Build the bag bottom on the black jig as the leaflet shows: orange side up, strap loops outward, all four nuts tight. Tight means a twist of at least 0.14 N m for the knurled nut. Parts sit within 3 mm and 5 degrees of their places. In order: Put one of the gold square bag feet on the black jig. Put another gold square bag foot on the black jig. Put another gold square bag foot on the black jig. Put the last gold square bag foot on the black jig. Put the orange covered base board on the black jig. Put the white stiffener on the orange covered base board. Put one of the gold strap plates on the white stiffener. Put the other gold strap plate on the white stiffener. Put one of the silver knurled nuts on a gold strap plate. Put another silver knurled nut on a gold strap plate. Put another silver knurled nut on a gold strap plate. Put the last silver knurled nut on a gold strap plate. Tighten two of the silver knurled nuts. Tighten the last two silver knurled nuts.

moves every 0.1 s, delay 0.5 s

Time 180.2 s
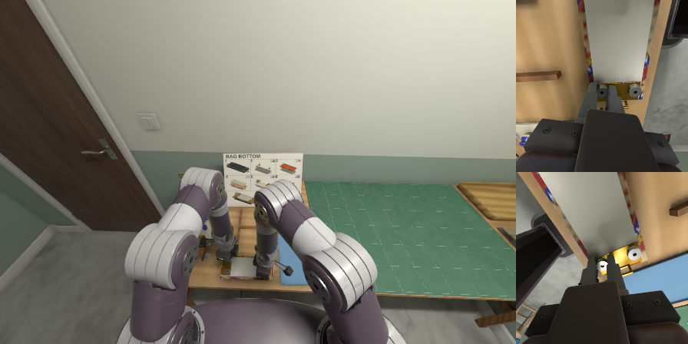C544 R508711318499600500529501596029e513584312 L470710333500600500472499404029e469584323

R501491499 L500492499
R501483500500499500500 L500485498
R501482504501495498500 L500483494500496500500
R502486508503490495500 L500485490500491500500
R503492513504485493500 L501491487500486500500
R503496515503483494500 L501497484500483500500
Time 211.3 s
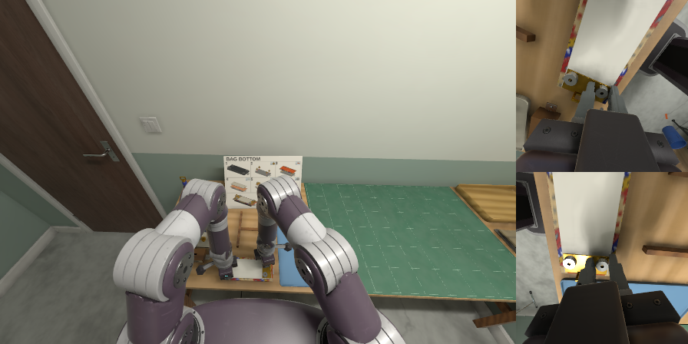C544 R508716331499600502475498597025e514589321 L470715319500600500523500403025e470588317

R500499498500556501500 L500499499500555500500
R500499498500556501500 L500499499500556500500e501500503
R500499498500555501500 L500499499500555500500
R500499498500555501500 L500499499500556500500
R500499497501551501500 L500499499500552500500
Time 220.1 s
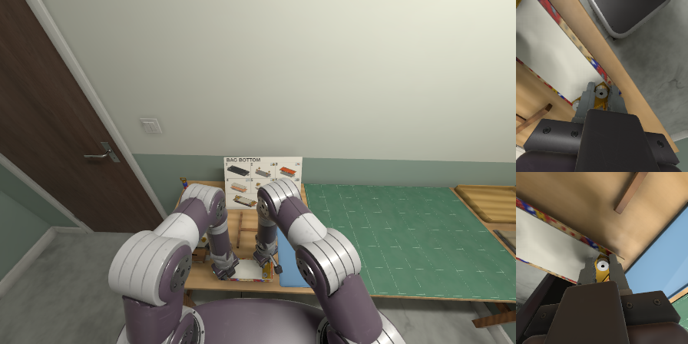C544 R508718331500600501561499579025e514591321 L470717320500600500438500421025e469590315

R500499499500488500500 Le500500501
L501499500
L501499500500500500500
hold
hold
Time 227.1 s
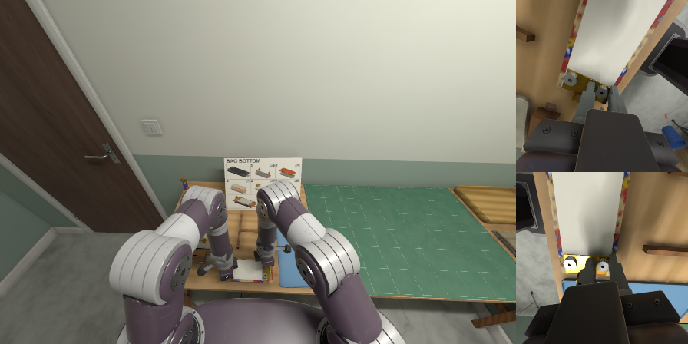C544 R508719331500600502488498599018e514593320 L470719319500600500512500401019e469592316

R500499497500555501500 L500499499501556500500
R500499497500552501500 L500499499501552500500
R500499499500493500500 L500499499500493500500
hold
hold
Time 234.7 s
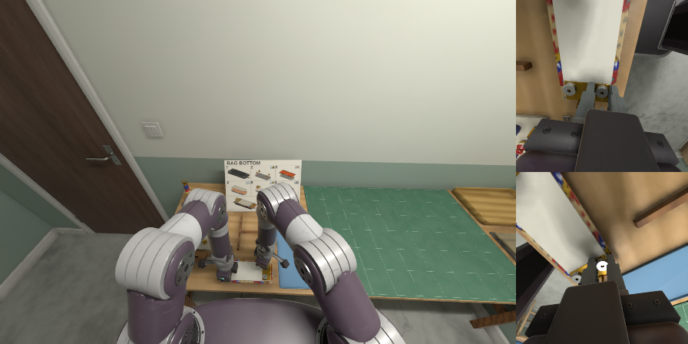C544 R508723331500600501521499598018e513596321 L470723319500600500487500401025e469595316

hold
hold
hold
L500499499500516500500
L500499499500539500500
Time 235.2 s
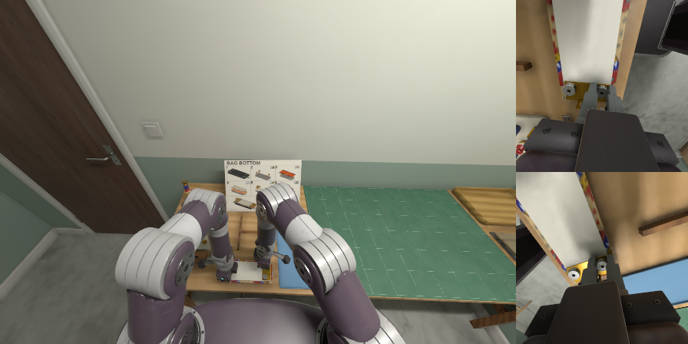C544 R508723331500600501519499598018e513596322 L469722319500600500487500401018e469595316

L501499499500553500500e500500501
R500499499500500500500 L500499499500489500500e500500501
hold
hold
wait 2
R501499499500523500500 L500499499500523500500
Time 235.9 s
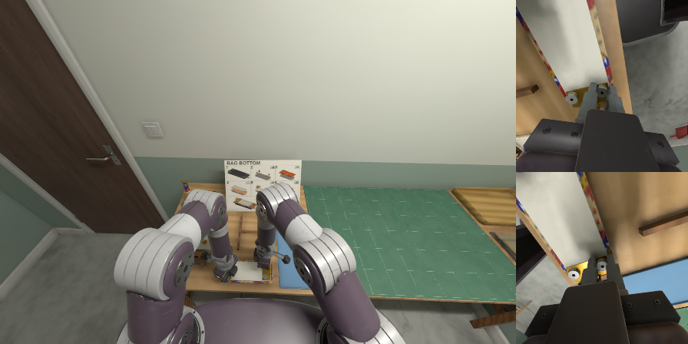C544 R508723331500600501519499598018e513596322 L470723320500600499443499418020e469596316

R501499499500546500500 L500499499500546500500e500500500
R500499498501556500500 L501499499500556500500e502500506
R500499498501553501500 L501499498500553500500
R501499497500534501500 L500499498500534500500
R501500496500513500500 L500499498500513500500
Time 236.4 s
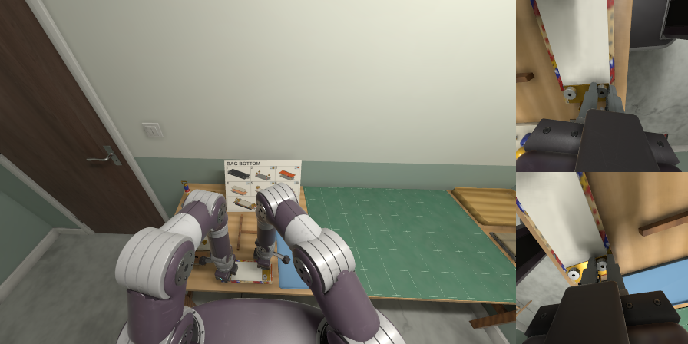C544 R508724331500600501530499595018e513597322 L469723319500600500461500408019e469596316

hold
hold
R500499499500500500500
hold
hold
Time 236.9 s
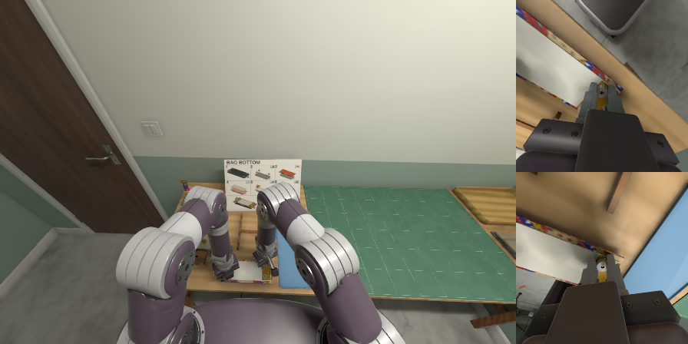C544 R508722331500600501585500552018e514595320 L469721319500600500411500455018e469594317

hold
R500499498500499500510 L500500498500501500510
hold
hold
R501500499 L500499500
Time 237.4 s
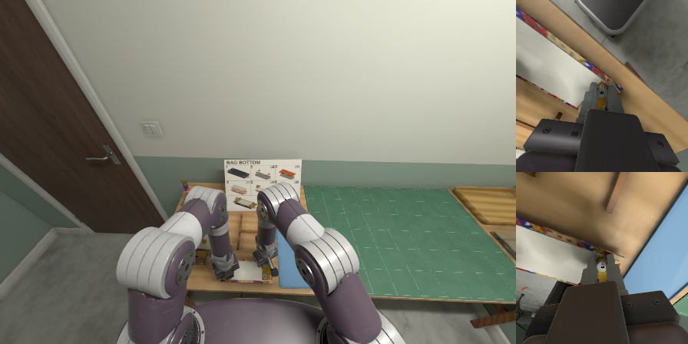C544 R508722332500600501585500552018e514595321 L469721319500600500411500455018e469594317

hold
hold
hold
hold
R500492498 L500491499
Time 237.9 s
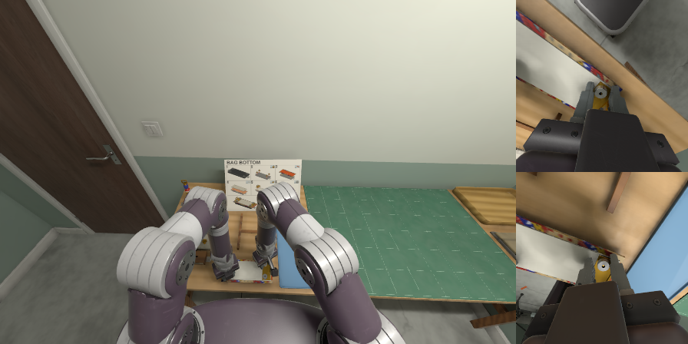C544 R508722332500600501585500553028e514595321 L470722319500600500410500455028e469594317

R501484497 L500481499500499500500
R504473497501501500500 L495470502502497500500
R510466497501503500500 L489465505504494501500
R521467498504508501500e524470484 L480469510506490502500
R531473498506512502500 L474476514506486501500
R536478497507514502500 L472481514503484499500
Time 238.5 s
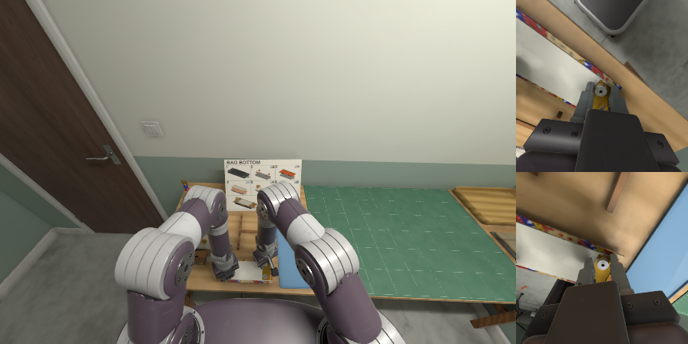C544 R508719331500600501585500553028e514592320 L469718319500600500411500455028e469591316

R536479496506514502500 L472482513500484497500
R535481496506513502500 L473485511496485495500
R535480497506513502500 L475485509493486492500
R530482498506512502500 L478486507490488491500
R523487499504509501500 L481486507489489492500
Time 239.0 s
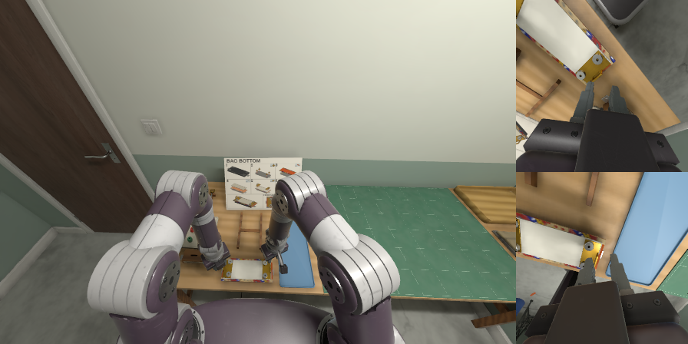C544 R519701331497600509592499539028e528576309 L459701325499600507421504439028e459574311

R514493500502505500500 L485489506489491494500
R507496500 L490492504492494495500
L494496502495497497500
L498498500498498499500
L500499499
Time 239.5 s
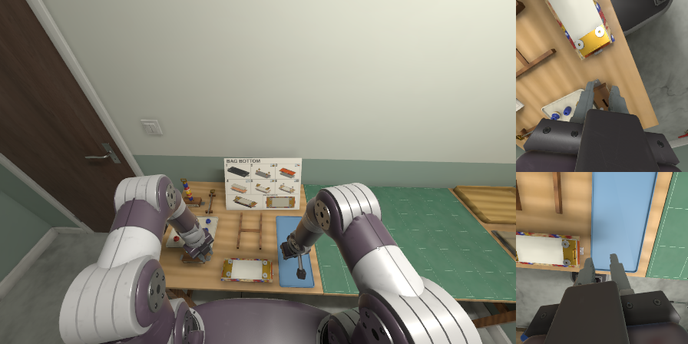C544 R535692330496598520598500519028e542570297 L446693330512599495438504422028e445572307

hold
hold
hold
hold
hold
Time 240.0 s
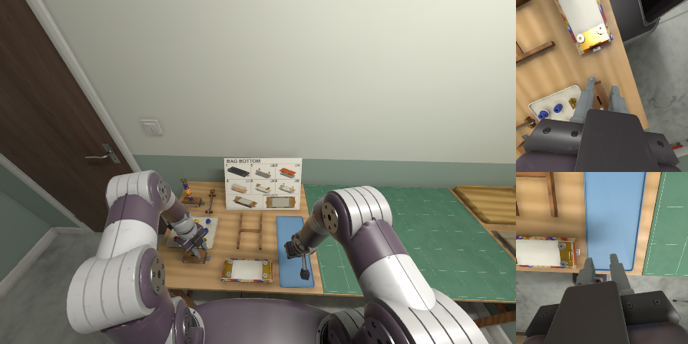C544 R537691330496598520598500518028e543569295 L444691331518598488443500418028e442573308

hold
hold
hold
hold
hold
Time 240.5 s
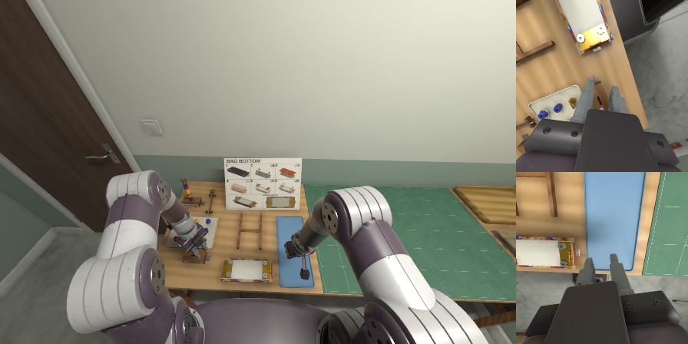C544 R537691330496598520598500518028e543569295 L444691331517598488443500418028e442573308

hold
hold
hold
hold
hold
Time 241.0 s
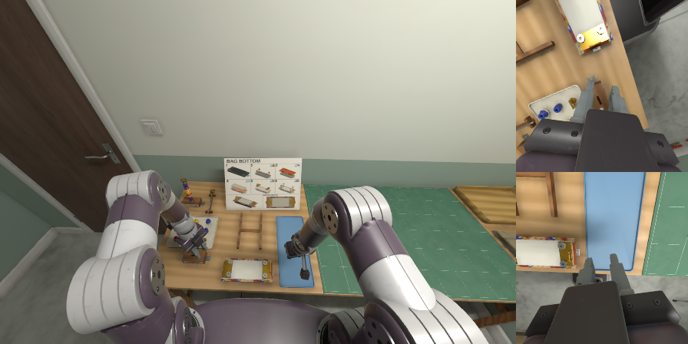C544 R537691330496598520598500518028e543569295 L443691331517598488443500418028e442573308

done
